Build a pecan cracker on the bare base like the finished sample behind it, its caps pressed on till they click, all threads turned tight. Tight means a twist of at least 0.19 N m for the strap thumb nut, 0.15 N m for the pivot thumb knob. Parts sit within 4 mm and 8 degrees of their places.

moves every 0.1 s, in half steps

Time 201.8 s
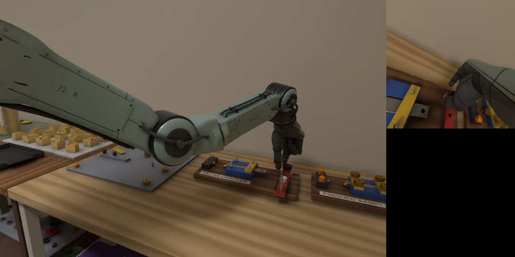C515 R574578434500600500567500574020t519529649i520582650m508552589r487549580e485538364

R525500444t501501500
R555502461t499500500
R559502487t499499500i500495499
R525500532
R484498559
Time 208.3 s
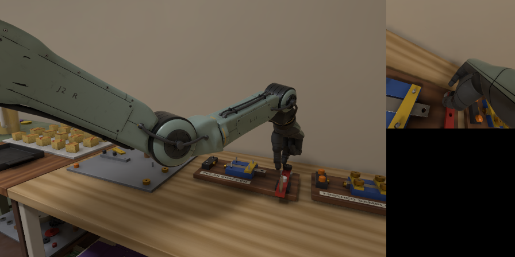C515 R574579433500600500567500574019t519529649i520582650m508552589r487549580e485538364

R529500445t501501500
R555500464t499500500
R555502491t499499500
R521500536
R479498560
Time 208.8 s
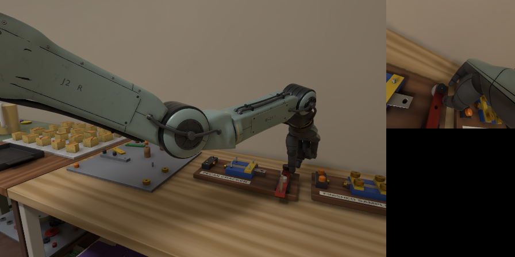C515 R584579427499600500567500574018t520530649i520583650m508552589r487549580e492530363

R449498546
R436500522t508505500
R461500483t511509500
R504500446t503503500
R541500450t499500500
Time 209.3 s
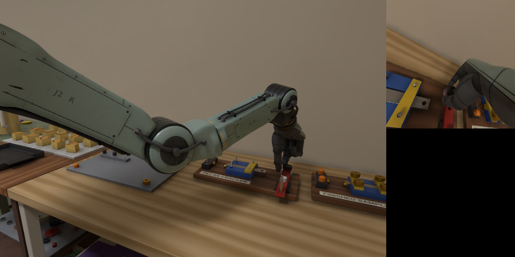C515 R575579429500600501567499574019t521531649i521585651m508552589r487549580e485540361

R564502472
R547500505
R506498549
R465500558
R438498538
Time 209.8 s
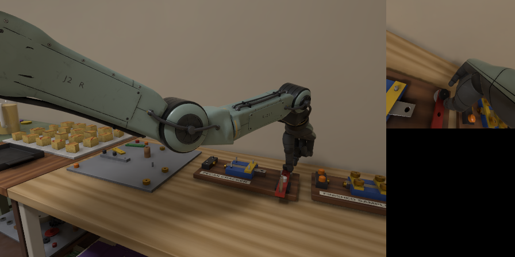C515 R581579432500600500567500574025t512524649i520583650m508552589r487549580e490531364

R441500508t509507500
R482500464t507506500
R522502444t501501500
R551502460
R560502482i499496499
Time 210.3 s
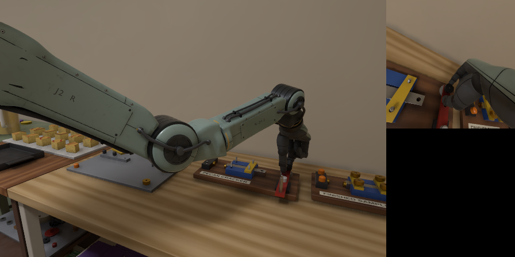C515 R579579427500600500567500574020t520530649i520585651m508552589r487549580e488537361

R531498526
R491498557
R452498551
R432500529
R456500492t510509499
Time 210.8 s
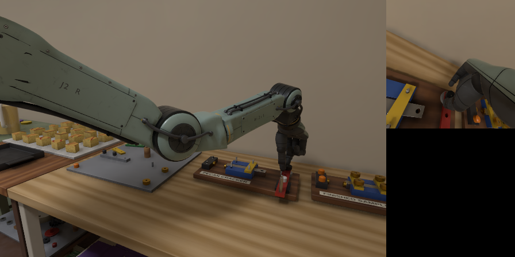C515 R576579434500600500567500574021t517527649i520582650m508552589r487549580e486536365

R497500451t503504499
R531500452t500501500
R550502481t499499500
R533502500
R495498517
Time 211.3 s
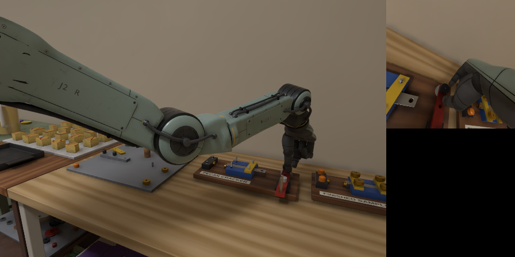C515 R581579428499600500567500574018t520530648i520583650m508552589r487549580e489534362

R482498519
R489498512
hold
hold
R500494500
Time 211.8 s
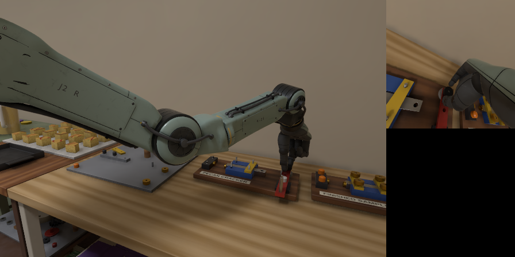C515 R579579430500600500567500574019t520530648i520583650m508552589r487549580e488536363

R500484500
R500480500
R500480500
R500484500
R500488500
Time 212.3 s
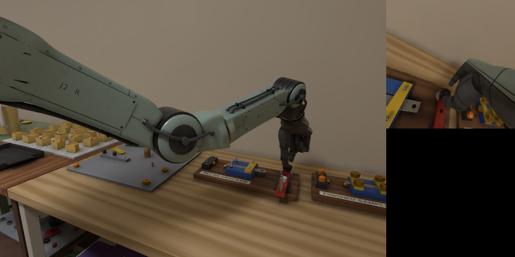C515 R579575430500600500567500574019t520530648i520583650m508552589r487549580e489535363

hold
hold
hold
Rt500499501i500502501
Rt500490502i499512502
Rt500476502i499527501
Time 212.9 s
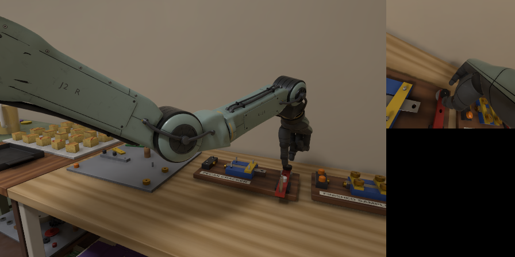C515 R579574430500600500567500574029t519524650i519591652m508552589r487549580e489534363

Rt500466500i500531499
Rt501473498i501528496
Rt500481497
Ri500507498
hold
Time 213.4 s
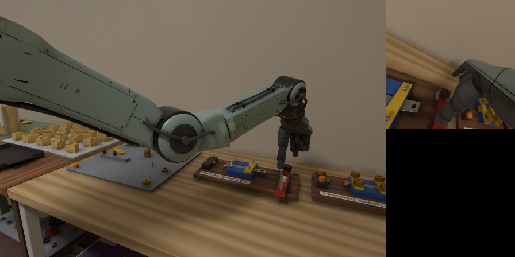C515 R579574430500600500567500574082t519488648i520625648m508552589r487549580e489534363

hold
Rt500499500
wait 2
R499498501t500502501i500497501
R494496503t500505502i500490502
R485492508t500508501i500488501
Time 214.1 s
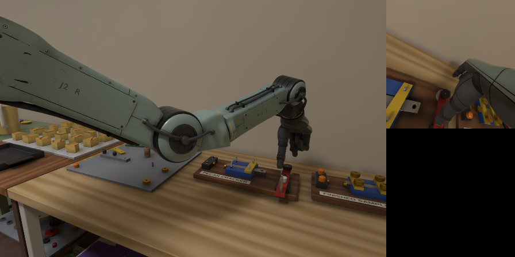C515 R578573430500600500567500574078t519489648i520621649m508552589r487549580e488535363

R462490520500496500500t500509501i500488501
R442490533500494500500t500510500i500490500
R424496544500492500500i500490500
R413498550500490500500t500504498i500489493
R408500551499490501500t500503499i500489488
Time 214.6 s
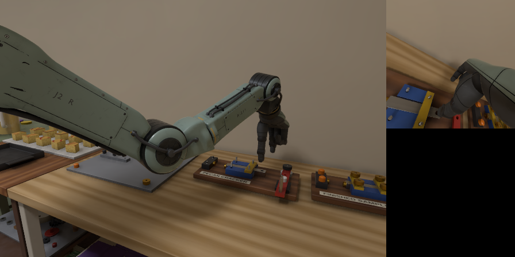C515 R562572440501600501563499578055t520502649i520600648m508552589r487549580e479543367

R407500553499490501500t500506500i502491484
R407502553499490501500t500508499i502492487
R406502551499490501500t500510494i502492493
R407500553501490501500t501511487i501492498
R408500551501490501500t502511483i501497500
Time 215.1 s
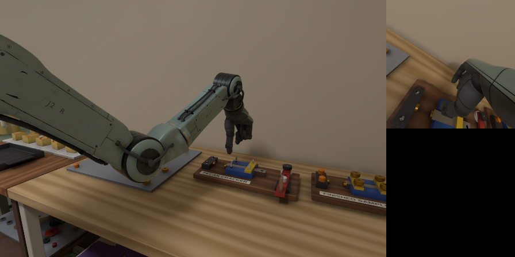C515 R536572455500600500555500583034t520516643i522585631m508552589r487549580e467550372

R408498551499490501500t502510486i501497500
R407500553499490501500t501509493i500498500
R407500553500492500500t500503500i500499499
R408500551501492501500t499499502i500497499m500500499r500500499
R406500551501490501500t500496499i500499500m499500500r500499500
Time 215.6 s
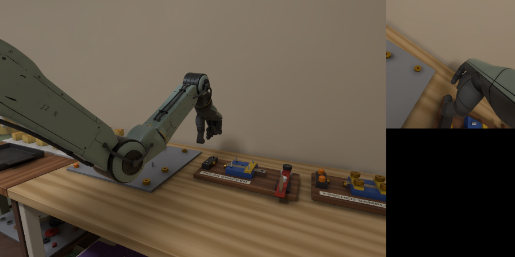C515 R510572470500600500548500588022t522526631i523581630m508552589r487549580e455554379

R408500551500490500500t501500498i500500501r500499500
R408500551499490501500t501505498m500500501
R407500553499490501500r500501500
R407500553500490500500t500501499i500499499
R406500551501490501500t500503499i500496498m500500498r500501498
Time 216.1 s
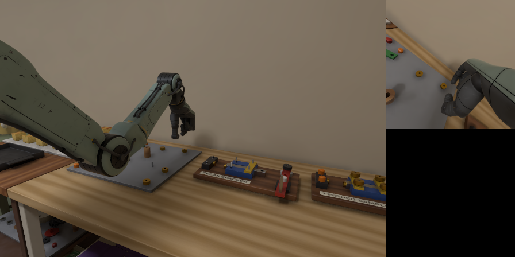C515 R487572483500600499540500592019t522529629i523581631m508552590r487548580e444553386

R407500550501490501500t500501500i500501500m500501500r500499500
R408500551500490500500i500501500r500499500
R408498551500490500500t500501501i500502501m500500501r500500501
R408498551501490501500t500501500
R408500551501492501500
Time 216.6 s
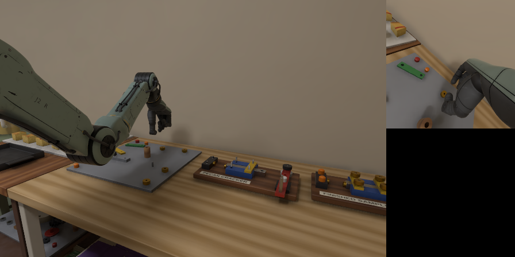C515 R459572499500600499530501595017t523531629i523581630m508553590r487548580e433550393

R408502551501492501500
R410514550501490499500
R418526547501490499500
R439538533501494501500
R461546521501496501500
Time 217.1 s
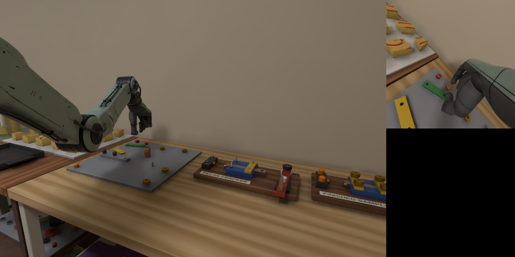C515 R436577512500600499523501597017t523531629i523581631m508552590r487548580e423544400

R482550511
R494546503
R500536500
R501522499
R501512499
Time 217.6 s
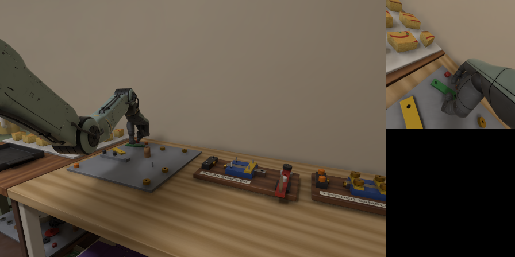C515 R434588513500600500522500598017t523531629i523581631m508552590r487548580e422546399

hold
hold
hold
R500506500
R501510499
R501514499
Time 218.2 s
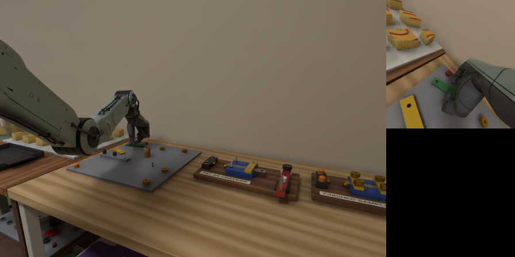C515 R434590513500600500522500598017t523531629i523581631m508552590r487548580e422546398

R500514500
R500512500
R500508500
hold
hold
Rt500501500i500498500
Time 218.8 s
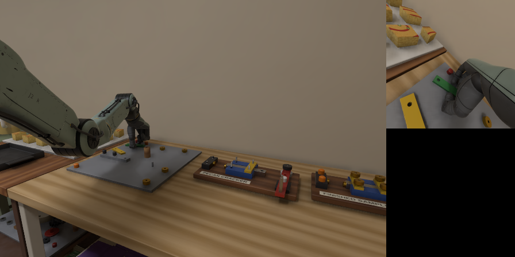C515 R434592513500600500522500598017t523531629i523581630m508552590r487548580e422547398

Rt499505500i500495500
hold
Rt500504500i501495500
Ri500495500
Ri500495500
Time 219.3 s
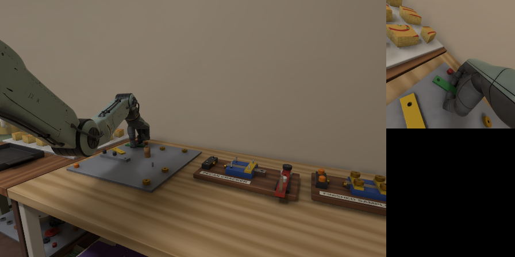C515 R434592513500600500522500598008t522536629i524574631m508552589r487548580e422547398

Rt500498499i500499499
Rt501503498i501496498m500500497r500500498
Rt501508496i501493496m500500496r500500496
R500500500t501509497i501492497m500500496
Rt501510497i502491497m500500496r500500496
Ri502490496m500500496r500500497
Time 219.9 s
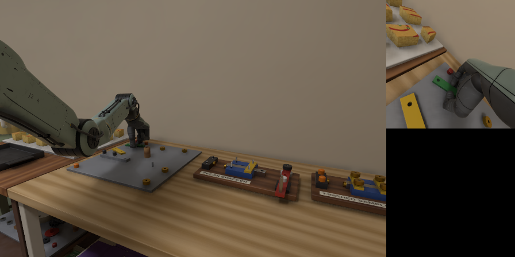C515 R434592513500600500522500598007t523537628i524573630m508552584r487549575e422547398

Rm500500496r500500497
Rm500500496r500501497
hold
R500500500m500500497r500501497
R500490500
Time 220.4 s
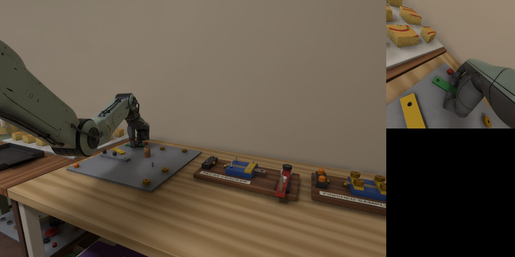C515 R434592513500600500522500598007t523537629i524573631m508553579r487550571e422547398

R503476497m500501497r500501497
R515458490
R533444479500502500500
R554442466500504500500
R573450454500504500500
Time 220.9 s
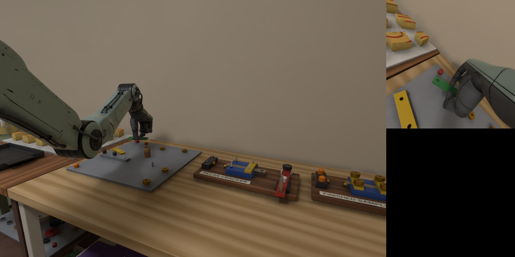C515 R439582510500600500523500597007t523537629i524573631m508554576r486551568e425548396

R584468445499504501500
R588484440499506501500
R591494440499506499500
R590498442499506499500
R590500442
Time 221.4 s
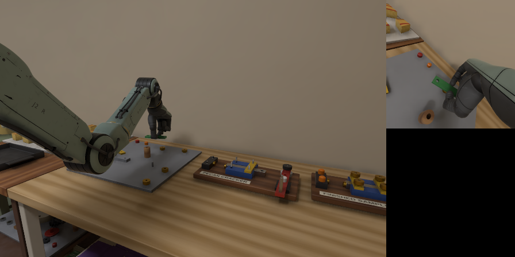C515 R465576492500600501528499596007t523537629i524573631m508554576r486551568e435555388

R591500440499504501500
R591500440499506501500
R590500442499506499500
R590500442499506499500
R587500442
